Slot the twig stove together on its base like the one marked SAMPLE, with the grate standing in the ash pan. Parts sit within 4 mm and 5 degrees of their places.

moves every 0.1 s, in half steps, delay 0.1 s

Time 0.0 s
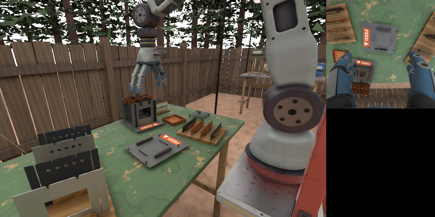C519 R487531415499600500435499424126t518426647i518574647m482574647r482426647e563433373

hold
R502494507500504500500
R506486516500510500500
R512482532500522500500
R519486546500532500500
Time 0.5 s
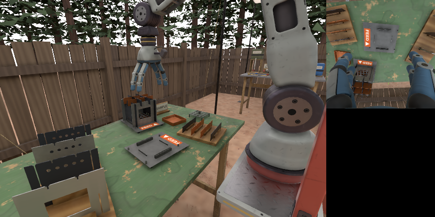C519 R487529417499600500431499427126t518426647i518574647m482574647r482426647e563433373

R523494555500538500500
R524500560500540500500
R523506562500540500500
R525508562500542500500
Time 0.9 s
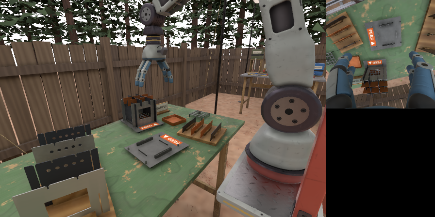C519 R492528428499600499414499448126t518426647i518574647m482574647r482426647e564433376

R526510560500542498500
R526514560500540498500
R524518560502540500500
R523518562502542500500
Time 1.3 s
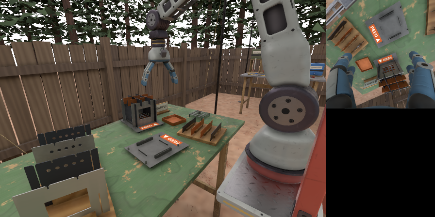C519 R497531441500600499403499475126t518426647i518574647m482574647r482426647e562434381

R524522560500542500500
R524526560500540498500
R526526560502540499500
R523530562502540500500
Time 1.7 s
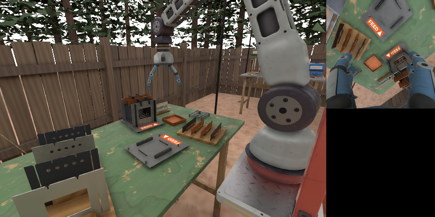C519 R502535453500600499400500504126t518426647i518574647m482574647r482426647e561437388

R526532560500540500500
R524536560500542500500
R524540560500542500500
R524546560502540500500
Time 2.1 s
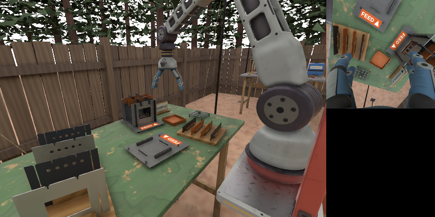C519 R507542465500600499406500533126t518426647i518574647m482574647r482426647e559440396

R525552562502540500500
R526558560502540500500
R524570560500542500500
R524580560500540498500
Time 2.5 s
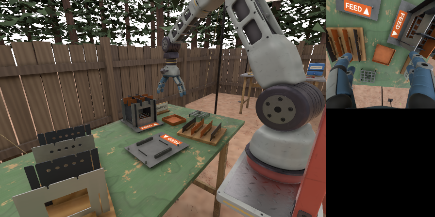C519 R512553478499600500419500558126t518426647i518574647m482574647r482426647e557445407

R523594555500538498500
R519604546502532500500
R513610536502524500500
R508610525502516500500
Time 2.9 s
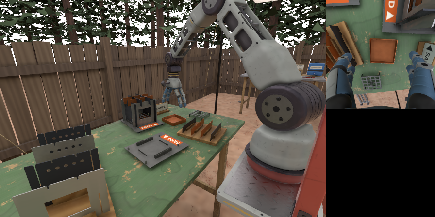C519 R516572489500600500436500577126t518426647i518574647m482574647r482426647e554455420

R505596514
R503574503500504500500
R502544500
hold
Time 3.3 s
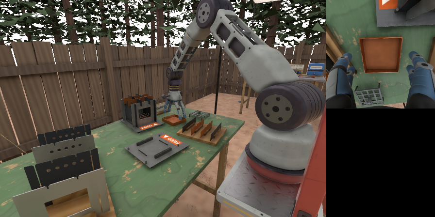C519 R517590491500600500441500581126t518426647i518574647m482574647r482426647e550464429

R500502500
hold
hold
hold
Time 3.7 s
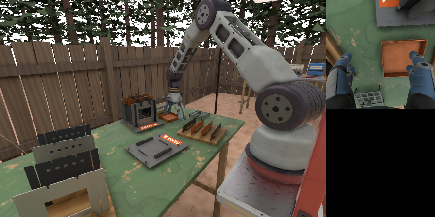C519 R517591491500600500441500581126t518426647i518574647m482574647r482426647e549465430

R500498500500506500500
R501496502500512500500
R501494502500522500500
R501494502500530500500
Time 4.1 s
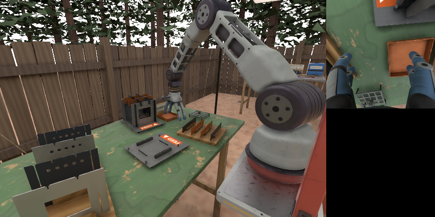C519 R517591491500600500445500584126t518426647i518574647m482574647r482426647e550465430

R501494502502534500500
R503494505502536500500
R503492503500538500500
R503494505500538500500
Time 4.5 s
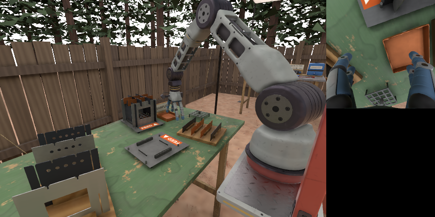C519 R518590492500600501467499595126t518426647i518574647m482574647r482426647e550465430

R501494504500538500500
R500496506500538500500
R498496508500538500500
R495496511500538500500
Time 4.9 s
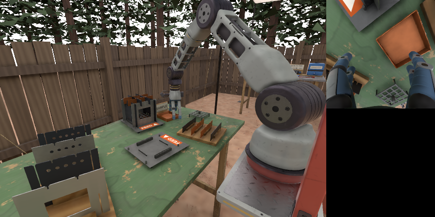C519 R518588493500600500494500600126t518426647i518574647m482574647r482426647e551465430

R492496515500538500500
R492498516500538500500
R492500516500538500500
R491500518500538500500
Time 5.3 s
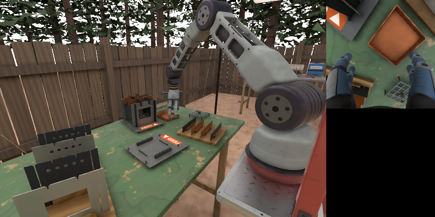C519 R516588496500600500521500598126t518426647i518574647m482574647r482426647e550466431

R489502520500538500500
R487502519500538500500
R487504517500536500500
R487504517500536500500
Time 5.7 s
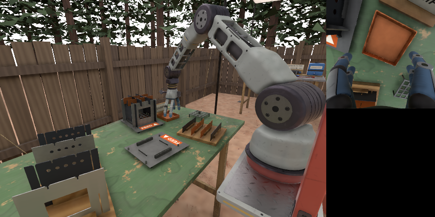C519 R514588500500600500547500588126t518426647i518574647m482574647r482426647e549469433

R487506517500538500500
R488504515502538500500
R489506512502536500500
R492506508500532500500
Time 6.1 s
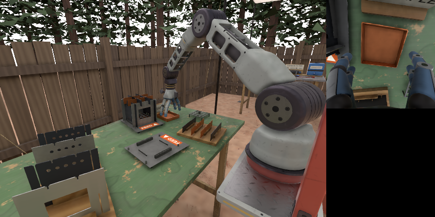C519 R511589503500600500568500573126t518426647i518574647m482574647r482426647e547472435

R490508506500522500500
R490508506500514500500
R493506502
hold
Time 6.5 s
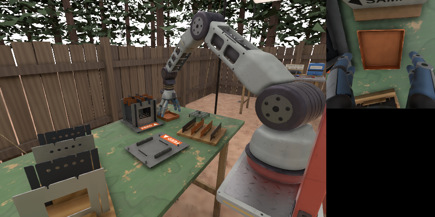C519 R509591504500600500578500562126t518426647i518574647m482574647r482426647e546474436

hold
R496502507
R492504515
R489512520
R489516518
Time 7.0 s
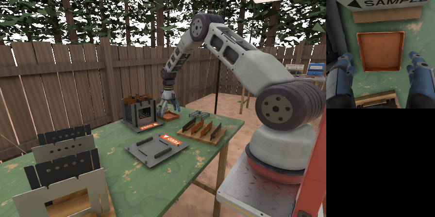C519 R509591506500600500578500562126t518426647i518574647m482574647r482426647e545476437

R493524511500498500500
R497526503t500502500i500499500m500499500r500501500
R500524502t500505500i500495500m500495500r500505500
R500516500t500508500i500492500m500492500r500508500
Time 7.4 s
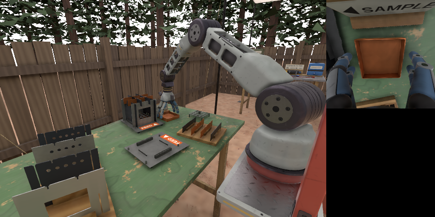C519 R507595508500600500578500563126t518426647i518574647m482574647r482426647e544481440

R500506500t500510500i500490500m500490500r500510500
Rt500510500i500490500m500490500r500510500
Rt500501501i500496501m500496501r500504501
R500500500t500510503i500481503m500481503r500518503
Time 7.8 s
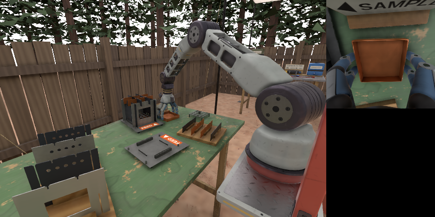C519 R507598508500600500578500563110t518437647i518563647m482563647r482437647e544482440

Rt500523502i500463501m500463501r500537501
Rt500531501i500453498m500453498r500548498
hold
hold
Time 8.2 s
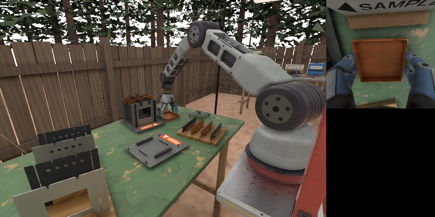C519 R507597508500600500578500563106t518439648i518561648m482561648r482439648e544482440

R502482499
R505460495
R518434480
R530426462
R547432438
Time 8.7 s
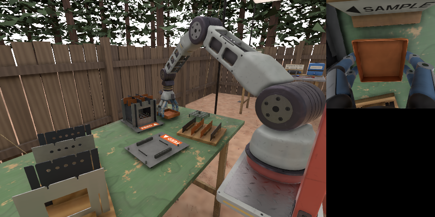C519 R509591507500600500578500563106t518439648i518561648m482561648r482439648e546476437

R556450419500498500500
R552464402
R537470394
R514478388498498500500
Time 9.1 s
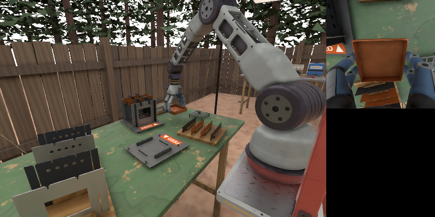C519 R519580491499600501577500564106t518439648i518561648m482561648r482439648e553459425

R492484385
R469492387
R453496391500498500500
R446498395
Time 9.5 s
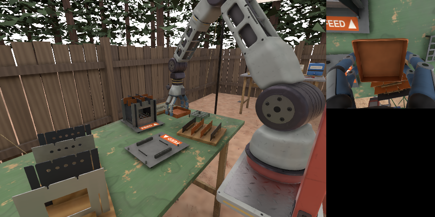C519 R518576468500600500577500564106t518439648i518561648m482561648r482439648e555448411

R444498395
R444498395498498500500
R444498395
R444500395
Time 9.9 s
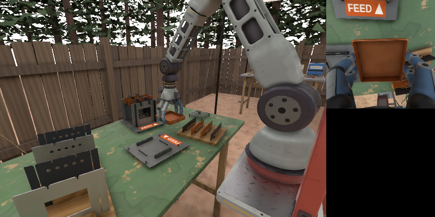C519 R507576446500600501576500565106t518439648i518561648m482561648r482439648e550444400

R444500395
R444502395
R446506397500498500500
R454526414
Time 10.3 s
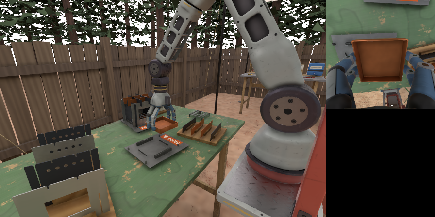C519 R496577425500600500576500565106t518439648i518561648m482561648r482439648e546442389

R465546433498498501500
R480554458
R489546477
R496526493
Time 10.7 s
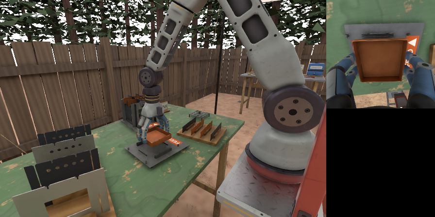C519 R489584411500600500575500566106t518439648i518561648m482561648r482439648e537445385

hold
hold
R500500500
hold
R502508500
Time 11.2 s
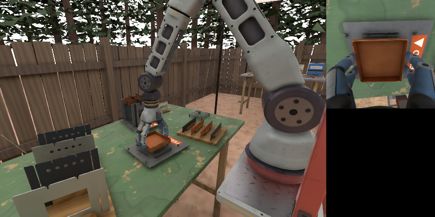C519 R488588410500600500575501566106t518439648i518561648m482561648r482439648e535447386

R502516500
R500522500
R500520500
R500518500
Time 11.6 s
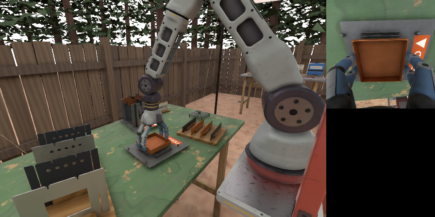C519 R488591410500600500575501566106t518439648i518561648m482561648r482439648e533448387

R500516500
R500512500
R500508500
hold
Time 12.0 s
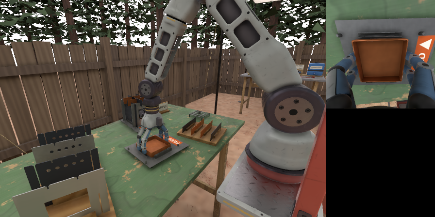C519 R488594410500600500575501566106t518439648i518561648m482561648r482439648e531450388

hold
Rt500515502i500476502m500476502r500524502
Rt500499500i500500501m500500501r500500501
Ri500501500m500501500r500499500
hold
Rt500500501i500500501m500500501r500499500
Rt500499500i500500501m500500501
Rt500495500i500504501m500504501r500495501
Rt500492499i500508499m500508499r500493500
Rt500493498i500509498m500509498r500494499
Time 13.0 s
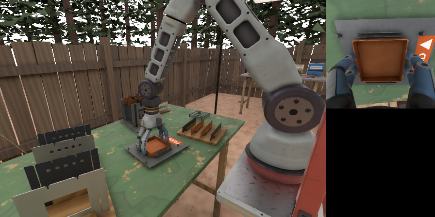C519 R488594410500600500575500566113t518435648i518564648m482564648r482435648e530450388

Rt500497499i500505499m500505499
R500490500i500501499m500501499
R500470500t500501500i500499500m500498500r500500499
R502446500t500506500i500498500r500502500
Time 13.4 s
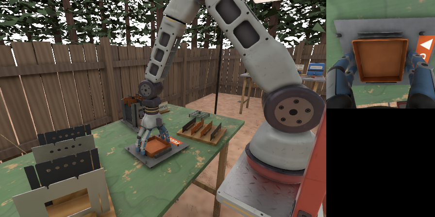C519 R488594410500600500575500566126t518429647i518572647m482572647r482430647e531450388

R503430505t500509500i500495500m500495500r500505500
R516428519t500511500i500492500m500493500r500508500
R536438546t500509500i500490500m500490500r500510500
R556454570t500506499i500490499m500490499r500511499
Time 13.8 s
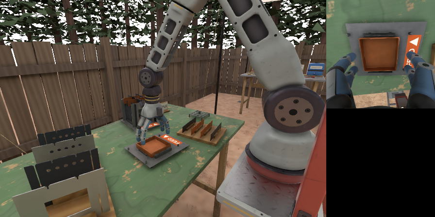C519 R490581411499600500575501566113t518438647i518566647m482566647r482434647e540444385

R567470585500498498500t500504499i500490499m500490499r500511499
R572482591t500504500i500490500m500490500r500511500
R573490593t500505500i500490500m500490500r500510500
R573494593500498500500t500506500i500489500m500489500r500511500
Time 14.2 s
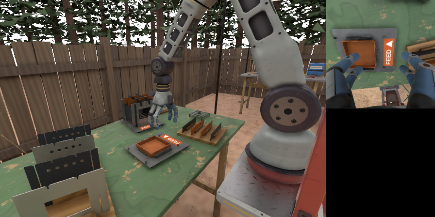C519 R502574427500600500574500567094t518445646i518554647m482554647r482448646e550440389

R573498593t500507500i500489500m500489500r500512500
R573500593t500508500i500488500m500488500r500512500
R575502594502498499500t500508500i500488500m500488500r500512500
R573504593t500508500i500488500m500488500r500512500
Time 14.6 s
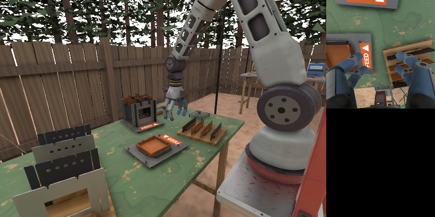C519 R517574446499600499574501568073t518453646i518542647m482541647r482461647e557441397

R573506593t500508500i500488500m500488500r500512500
R573508593500498500500t500509500i500488500m500488500r500511500
R573508593t500510500i500495500m500495500r500505500
R573512593500498498500t500511500i500495500m500495500r500504500
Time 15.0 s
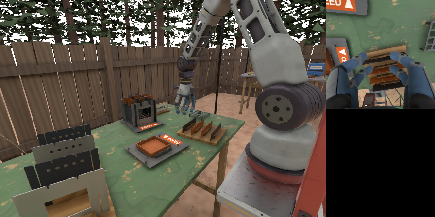C519 R532574465499600500573501569049t518463646i518528647m482528647r482474647e562444408

R574512591502498499500t500511500i500497500m500497500
R574516591t500502500i500494499m500494499r500506499
R572518591502498500500t500509497i500481494m500481494r500517494
R570524590t500501500i500499500m500499500r500499500
